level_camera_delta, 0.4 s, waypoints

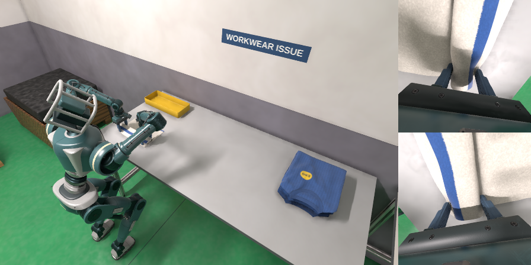R -370 1100 1178, -2 100 -5, 59 5 81, 69. L -567 1100 1312, -1 100 -2, -57 -3 -82, 52. Base. Camera 1923, 0 66 75, 100 0 0

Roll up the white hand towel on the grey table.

R496494496500500500494 L496494496500500500480 B500500500
